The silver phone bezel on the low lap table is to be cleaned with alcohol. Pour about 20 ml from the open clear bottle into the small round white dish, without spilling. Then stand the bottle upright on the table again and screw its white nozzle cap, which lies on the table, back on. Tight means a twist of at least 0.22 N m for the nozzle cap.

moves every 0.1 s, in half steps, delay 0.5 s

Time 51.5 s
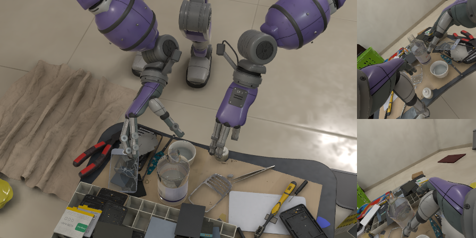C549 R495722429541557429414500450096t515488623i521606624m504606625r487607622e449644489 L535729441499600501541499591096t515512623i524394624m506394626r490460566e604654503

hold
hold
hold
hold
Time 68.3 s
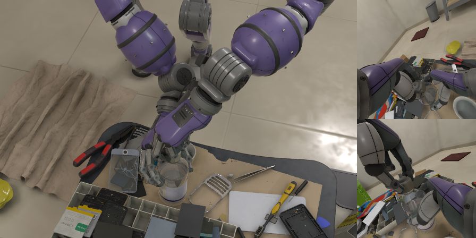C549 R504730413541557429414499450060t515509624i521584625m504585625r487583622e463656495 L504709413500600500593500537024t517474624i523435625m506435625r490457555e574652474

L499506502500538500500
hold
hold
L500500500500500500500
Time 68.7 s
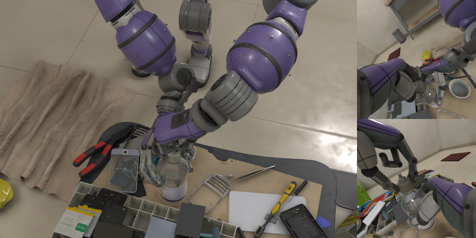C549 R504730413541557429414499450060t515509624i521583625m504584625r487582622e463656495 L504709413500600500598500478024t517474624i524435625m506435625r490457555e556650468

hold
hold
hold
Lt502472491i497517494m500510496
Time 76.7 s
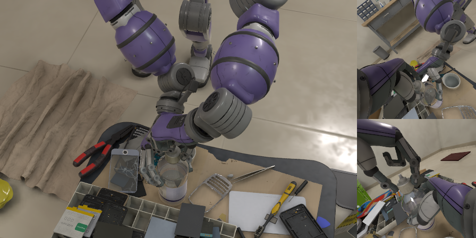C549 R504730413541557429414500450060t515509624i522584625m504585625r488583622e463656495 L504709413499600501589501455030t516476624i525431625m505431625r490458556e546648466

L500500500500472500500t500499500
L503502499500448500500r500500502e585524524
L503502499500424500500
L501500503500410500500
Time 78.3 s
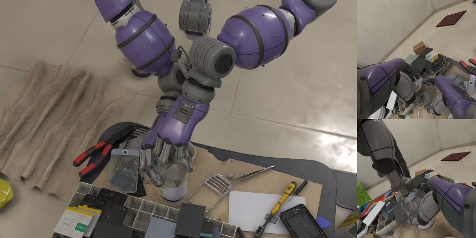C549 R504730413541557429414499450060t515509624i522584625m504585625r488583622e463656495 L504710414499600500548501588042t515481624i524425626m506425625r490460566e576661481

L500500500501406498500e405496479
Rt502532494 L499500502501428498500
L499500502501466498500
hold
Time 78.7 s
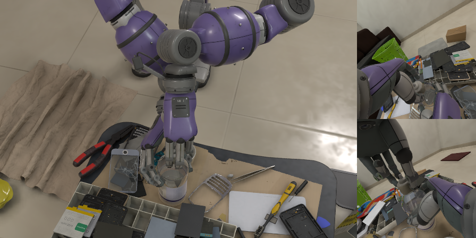C549 R504730413541557429414499450060t515509624i522584625m504585625r488583622e463656495 L504709413498600499474501597042t515481624i524425626m506425625r490460566e559669479

hold
Lt500499500i500501500
Lt500495500i500505500m500505500
hold
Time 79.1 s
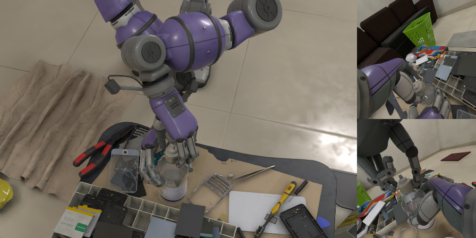C549 R504730413541557429414499450060t515509624i522584625m504585625r488583622e463656495 L504709413500600498426501567042t515481624i524425626m506425625r490460566e545669477

Lt500495500i500505500m500505500
Lt500495500i500505500m500505500
Li500505500m500505500
Lt499500500i500506500m500505500
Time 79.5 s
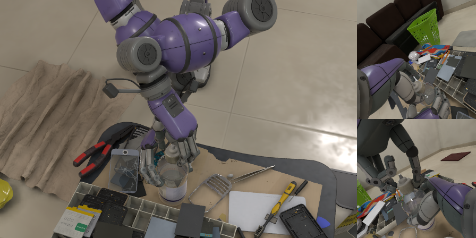C549 R504730413541557429414499450060t515509624i522584625m504585625r488583622e463656495 L504709413500600498425501567041t515481624i524425626m506425625r490460566e545668477

Lt500498499i500501499m500501499
Lt501485496i499506498m500506497r500500498
Lt502472491i499510496m500510495r500500497
Lt503468488i498514495m500514494
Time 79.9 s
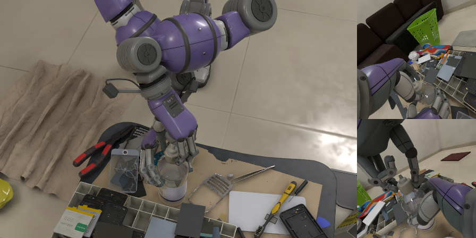C549 R504730413541557429414499450060t515509624i522584625m504585625r488583622e463656495 L504709413500600498426501567029t515476625i524432626m506431625r490460566e545668477

L500500500500522500500t503470489m499515494r500500497
L500500500500556500500i498514496r500500497
L502500501502580501500
L502500501502586501500r500500497e589488510
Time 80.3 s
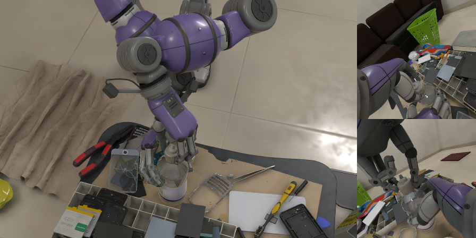C549 R504730413541557429414499450060t515509624i522584625m504585625r487583622e463656495 L504709413500600498426501567028t515475624i524433625m506433625r490460566e545668477

L500500500500588500500
L502500501499590502500t501471489r500499497
L502500501501588503500
L503500499501590503500
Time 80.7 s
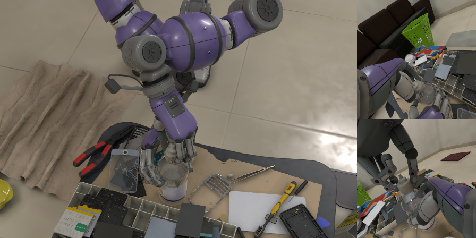C549 R504730413541557429414499450060t515509624i522584625m504585625r487583622e463656495 L504710413500600498445501584024t517473624i524434625m505433625r490460561e555669478

L501500498501590503500t500471489r500499499e546462499
L503500499501588503500
L503500499501588503500
L501500498501590503500r500499499
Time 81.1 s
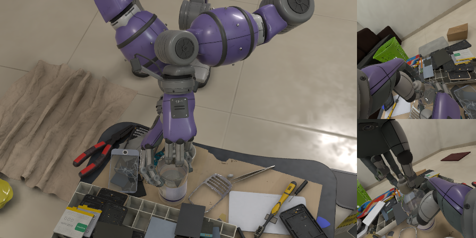C549 R504730413541557429414499450060t516509624i522584625m504585625r487582622e463656495 L504710413499600499505501600024t517473624i524434625m505433625r490459558e571665480

L501500498501588503500
L501500498499588502500
L501500498500588500500
L499500497500590500500t496471489i498515495m501513495
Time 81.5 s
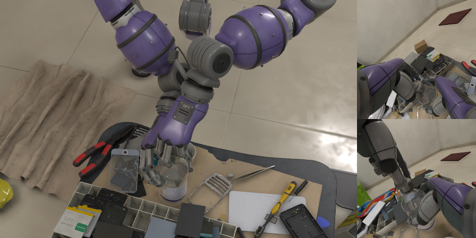C549 R504730413541557429414499450060t516509624i522584625m504584625r487582622e463656495 L504710414499600501564500577024t516473624i524434625m505433625r490458557e577658479

L498500499502580501500
L500500500500570500500t491472489
Rt499532494 L500502500500560500500
R500500500500500500500 L500500500500500500500t487472489i498517494
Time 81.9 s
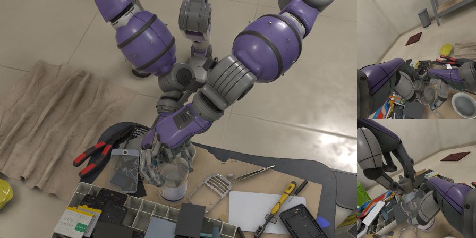C549 R504730413541557429413499450060t516509624i521584625m504584625r487582621e464656495 L504710413499600502597500523024t520473624i524434625m505434625r490457556e568655474

hold
Rt497533494m501491499r501495500 Lt485472489i498517495m501510496
R498500499 L498500499
Lt486472489
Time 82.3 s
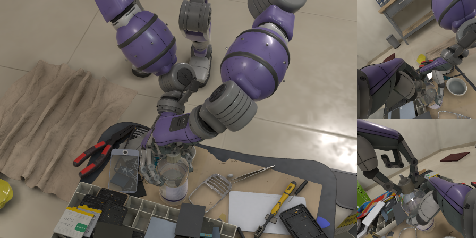C549 R504730413540557429413499451060t517509624i521584625m504584625r487582621e464657495 L504710413500600503595501469023t525472624i524432625m505436624r490457556e549650467

Rt496531494i500483498 Lt488474490i498516495m500511495
Rt498515499i500492500m500496500r500497500 Lt493487497i499508498m500506498
Rt500499500i500501500m499500500r500501500 Lt501500500i500499500m501500500
Rm500501500 Lt500501500m500499500
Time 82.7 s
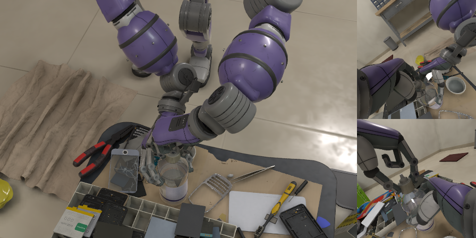C549 R504730413539557428413499451060t517509624i521584625m504584625r487581621e464657495 L504710413500600503597501475023t523472624i524432625m506435625r490457556e554652468

Rt500499500i500502500m500502500r500502500 Lt499501500i500498500m500498500
Rt500499500i500502500m500502500r500502500 Lt498501500i500498500m500497500
Rt500498500i500503500m500503500r500503500 Lt498502500i500497500m500496500
Rt499492500i500508500m500509500r500510500 Lt495510500i500492500m501489500r500501504
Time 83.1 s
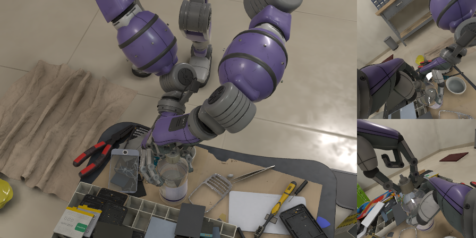C549 R504730413539557428413499451061t517508624i521584625m504584625r487582622e464657495 L504710413500600503597501475024t523473624i523432625m505435625r490457556e554652468

Rt498488499i500513500m501514500r500515500 L500500500t492515500i500490500m501488500r500501505
Rt498491500i500509500m501510500r500512500 Lt494510500i500493500r500501505
Rt499497500m500503500 Lt496504500r500501505
Ri500499500m500499500r500501500 Lr500501505
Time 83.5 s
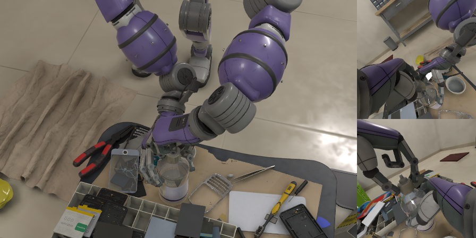C549 R504730413540557429413499451068t517505624i521587625m503587625r487585622e464657495 L504710413500600503597501475029t524475624i523429626m505432625r490457556e554652468

Lr500501504
R498498504 L500496500
R494496509 L500490500
R490492515 L502476501
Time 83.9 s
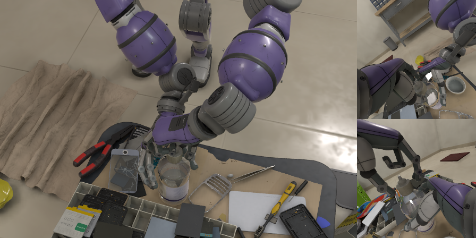C549 R504730413540557429413499450091t515494624i521599625m504600625r487599622e464656495 L504710413500600503597501474052t517487624i523420626m506420625r490458561e554652468

R485490526 L501464503
R477484536 L501452507
R470478546 L504444512
R466472553e454456479 L507440525
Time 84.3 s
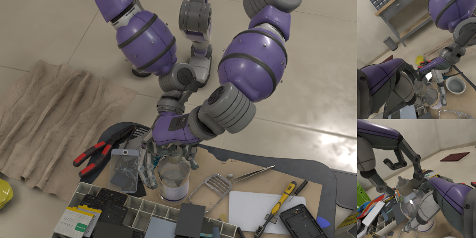C549 R504729414540557429413499450088t515495624i521598625m504599625r487599622e462656495 L504709413500600503597501474052t516487624i523420626m506420625r490460566e554652468

R465468559e456452482 L512442539
R467470556e463458485 L515452547e562490519
R469472550e470464490 L515460549
R476478538e479472494 L512472539
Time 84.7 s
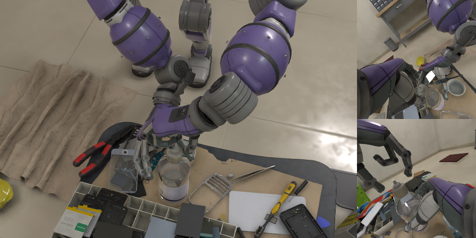C549 R500727420540557429413499451088t515495624i521598625m504599625r487599622e454650491 L504701414500600503597501474052t516487624i523420626m506420625r490460566e559649468

R484484524 L508482527
R490492513 L505490515
hold
hold
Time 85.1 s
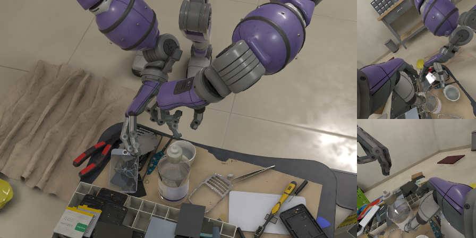C549 R493720432540557429413499450088t515495624i521598625m504599625r487599622e446641488 L507690422500600503597501475052t516487624i523420626m506420625r490460566e572648472

hold
hold
hold
hold
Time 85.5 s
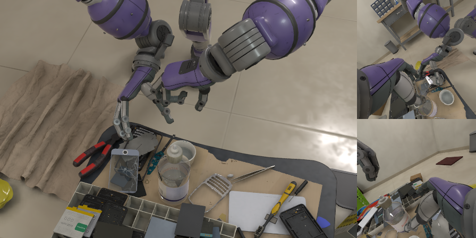C549 R490717437540557429413499450088t515495624i521598625m504599625r487599622e444638488 L508686427500600503597501475052t516487624i523420626m506420625r490460566e576647473

hold
hold
hold
hold
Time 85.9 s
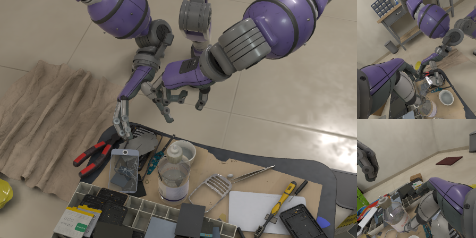C549 R490717437540557429413499450088t515495624i521598625m504599625r487599622e444639488 L508686427500600503597501474052t516487624i523420626m506420625r490460566e575647473

hold
hold
hold
hold
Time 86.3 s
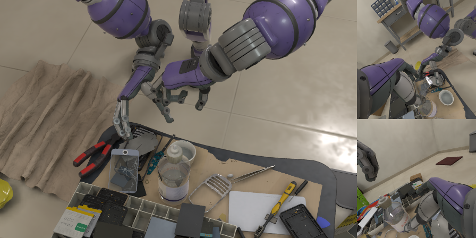C549 R490717437540557429413499450088t515495624i521598625m504599625r487599622e444639488 L508686427500600503597501474052t516487624i523420626m506420625r490460566e575647473

hold
hold
hold
hold
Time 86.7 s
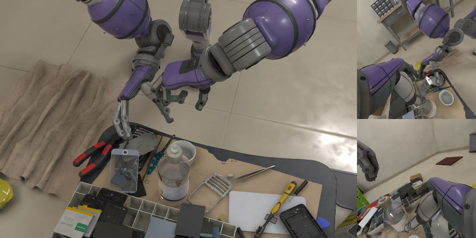C549 R490717437540557429413499450088t515495624i521598625m504599625r487599622e444639488 L508686427500600503597501474052t516487624i523420626m506420625r490460566e575647473

hold
hold
hold
hold
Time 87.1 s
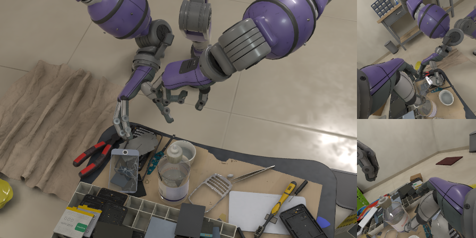C549 R490717437540557429413499450088t515495624i521598625m504599625r487599622e444639488 L508686427500600503597501474052t516487624i523420626m506420625r490460566e575647473

done
